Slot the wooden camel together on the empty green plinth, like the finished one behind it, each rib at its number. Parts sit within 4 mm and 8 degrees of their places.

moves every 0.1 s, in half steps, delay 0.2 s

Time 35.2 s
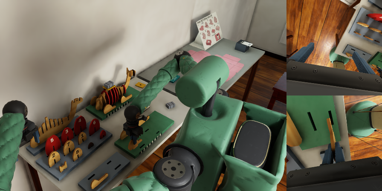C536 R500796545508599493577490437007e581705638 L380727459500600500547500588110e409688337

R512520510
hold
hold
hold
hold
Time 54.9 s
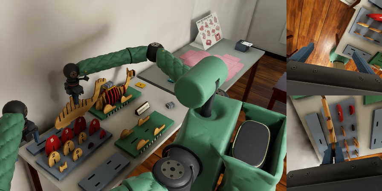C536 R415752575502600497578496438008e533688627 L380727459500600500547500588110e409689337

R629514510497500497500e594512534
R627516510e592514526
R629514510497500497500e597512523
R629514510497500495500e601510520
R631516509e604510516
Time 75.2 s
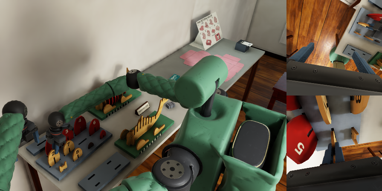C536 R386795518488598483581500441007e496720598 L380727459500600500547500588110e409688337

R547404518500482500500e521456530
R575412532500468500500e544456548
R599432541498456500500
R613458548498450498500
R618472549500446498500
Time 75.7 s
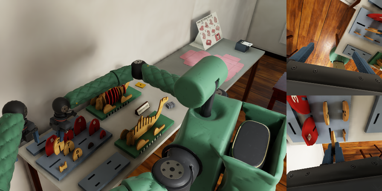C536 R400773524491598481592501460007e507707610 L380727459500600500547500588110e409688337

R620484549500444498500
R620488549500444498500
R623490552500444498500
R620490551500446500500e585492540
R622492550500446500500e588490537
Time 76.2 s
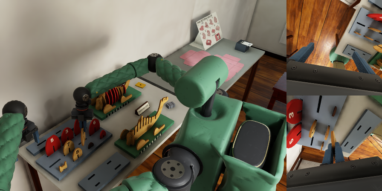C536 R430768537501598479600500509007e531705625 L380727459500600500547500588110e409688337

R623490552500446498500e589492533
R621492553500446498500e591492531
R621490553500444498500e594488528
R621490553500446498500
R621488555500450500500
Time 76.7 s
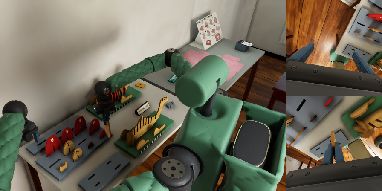C536 R461766550511598482584501554007e557701635 L380727459500600500547500588110e409689337

R616494552500462500500
R605494546500474498500
R582500535500486498500
R552504521502494498500
R525504511
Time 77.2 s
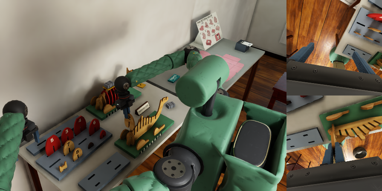C536 R489764563516598486564501577007e586698638 L380727459500600500547500588110e409688337

hold
R502498500500500500500
R502498498
hold
R502506498500500502500
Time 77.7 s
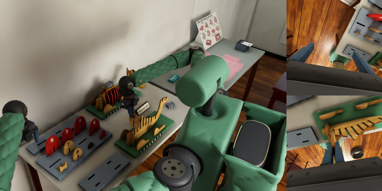C536 R492765564517598486563500577007e589699638 L380727459500600500547500588110e409688337

R502514498e483502498
R502516498
R500514500
R500516500
R502518500
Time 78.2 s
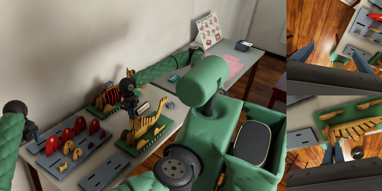C536 R491768564516598487563500578007e589699638 L380727459500600500547500588110e409688337

R503528497502500500500
R503542497
R502552498
R500554500
R502556500
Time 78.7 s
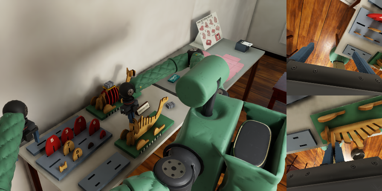C536 R491778564516598487563500577007e588703638 L380727459500600500547500588110e409688337

R502556500e483520498
R502554498
R502544500
R502532500
R502518500
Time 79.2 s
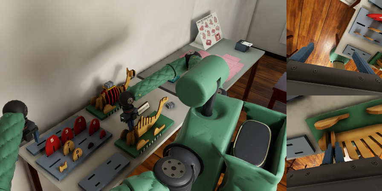C536 R491793564516598487563500578007e586708637 L380727459500600500547500588110e409688337

hold
hold
hold
R502498500
hold
hold
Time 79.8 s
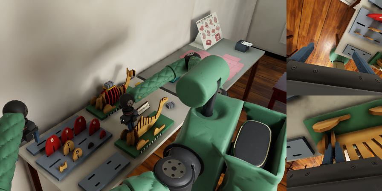C536 R491794564517598487563500578007e585709637 L380727459500600500547500588110e409688337

hold
hold
hold
hold
hold
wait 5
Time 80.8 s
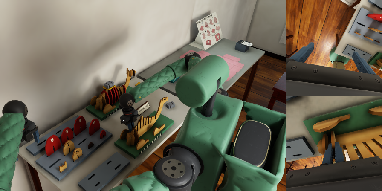C536 R491794564516598487563500578007e586709637 L380727459500600500547500588110e409688337

R502498500500500500510
R502498500500500500509
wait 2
R502488498
R502472498
R502450498
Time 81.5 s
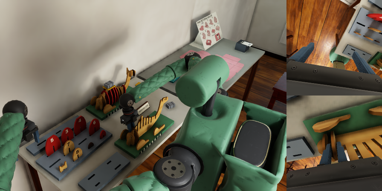C536 R491794564516598487563500578016e586709637 L380727459500600500547500588110e409688337

R502430498
R483424498500504502500
R446434498500512502500
R408458494502528502500e415494497
R380482494505548503500e395504491
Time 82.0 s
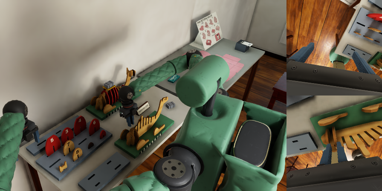C536 R489780564515598487565500576016e587705638 L380727459500600500547500588110e409688337

R372502494507562505514e395510487
R370508495508568506500
R370506495510570506500
R372506496510570506500
R372506496511572504500
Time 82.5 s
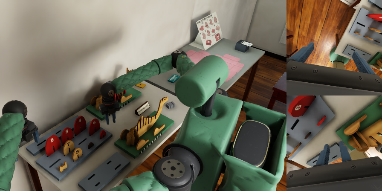C536 R453778563505599487595499531030e558706634 L380727459500600500547500588110e409688337

R372508496511572502500e384510460
R370508496511572502500
R372508498510570500500
R377506499510564498500
R383506498508552498500
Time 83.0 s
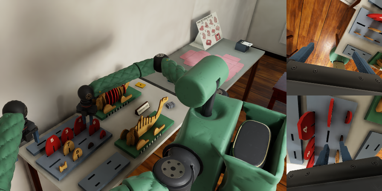C536 R418780562499600496594499467030e530708624 L380727459500600500547500588110e409688337

R399508498506536501500
R430510499502518502500
R462510503500506502500
R486504503
hold
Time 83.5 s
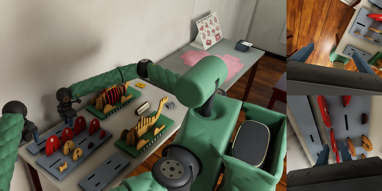C536 R395783561500600499581499442030e511710613 L380727459500600500547500588110e409688337

hold
hold
R502512502
R502526502
R504536501
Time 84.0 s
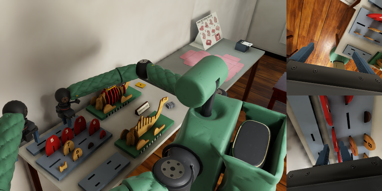C536 R395784561500600500581500442030e511711612 L380727459500600500547500588110e409688337

R504538501
R505536503502500500500
R503528503502500500470
R502516502
hold
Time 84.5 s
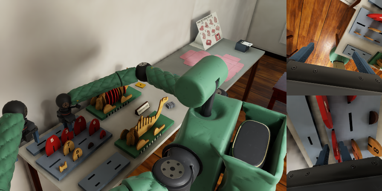C536 R395794562500600500581500442026e510715611 L380727459500600500547500588110e409688337

hold
R502496500
R502480500
R502462500
R502444502
R511436502
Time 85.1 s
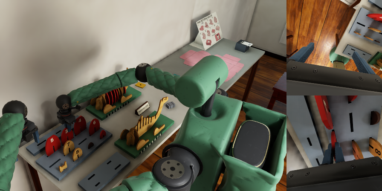C536 R395793562500600500581500442007e510714611 L380727459500600500547500588110e409688337

R544436504500492500500
R581444506500482500500e550470538
R605452509498466500500
R617460510498452500500
R623466511500442498500
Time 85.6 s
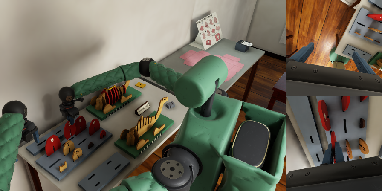C536 R406778563499600501586501449007e522706620 L380727459500600500547500588110e409688337

R621468510500440498500
R621468508500438498500
R621470510500436498500
R621468510500436498500
R623468509500438498500e592476526
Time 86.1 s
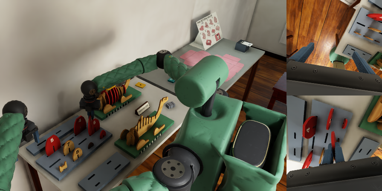C536 R437769565499600500600501500007e547701632 L380727459500600500547500588110e409688337

R621468510500438498500
R623468509500436498500
R623466509500438498500
R621468510500442500500
R617468509500452500500
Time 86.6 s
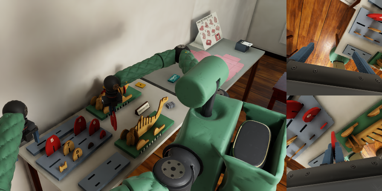C536 R468761567499600500584500554007e576695638 L380727459500600500547500588110e409689337

R608472508500466498500e603486501
R581484506500482498500e573486498
R554496504e542496495
R525500501
hold
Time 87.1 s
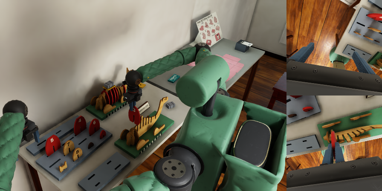C536 R494756570499600500563500577007e601692638 L381727459500600500547500588110e409688337

hold
hold
hold
hold
R503496497
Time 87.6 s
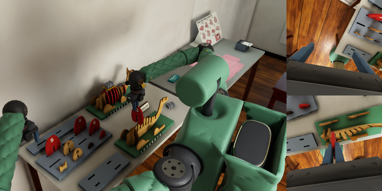C536 R496756570500600500564500577007e602692638 L380727460500600500548500588110e409688337

hold
hold
hold
R499504496
R497512497502498498500
